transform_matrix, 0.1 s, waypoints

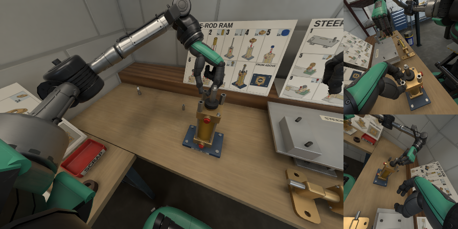R 443 -183 1121, 1 0 -100, 34 94 0, 26, tips 14 26 124, 24 67 125, 6 67 125, -10 40 66, -21 39 59. L 473 77 1047, -33 -2 -94, -3 100 -1, 6, tips 15 -37 124, 25 -58 125, 7 -57 126, -10 -41 58, -21 -40 52. Base. Head 24 36. Camera 155 36 1256, 63 33 -71, 40 -91 -7
right matrix: -0.942 0.335 0.014 0.443 0.335 0.942 -0.001 -0.183 -0.013 0.004 -1.000 1.121; gripper: 0.026; thumb: 0.014 0.026 0.124; index: 0.024 0.067 0.125; middle: 0.006 0.067 0.125; ring: -0.010 0.040 0.066; little: -0.021 0.039 0.059
left matrix: -0.942 -0.034 -0.335 0.473 -0.028 0.999 -0.023 0.077 0.335 -0.013 -0.942 1.047; gripper: 0.006; thumb: 0.015 -0.037 0.124; index: 0.025 -0.058 0.125; middle: 0.007 -0.057 0.126; ring: -0.010 -0.041 0.058; little: -0.021 -0.040 0.052
base: 0.000 0.000 0.000
head: 0.420 0.630

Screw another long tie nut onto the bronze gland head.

right matrix: -0.938 0.348 0.007 0.441 0.348 0.938 -0.004 -0.183 -0.008 -0.001 -1.000 1.121; thumb: 0.015 0.026 0.124; ring: -0.010 0.040 0.065
left matrix: -0.930 0.149 -0.336 0.471 0.142 0.989 0.046 0.076 0.339 -0.005 -0.941 1.047; gripper: 0.000; thumb: 0.015 -0.036 0.124; index: 0.025 -0.059 0.125; middle: 0.007 -0.058 0.126
base: -0.001 0.000 0.000
head: 0.420 0.615
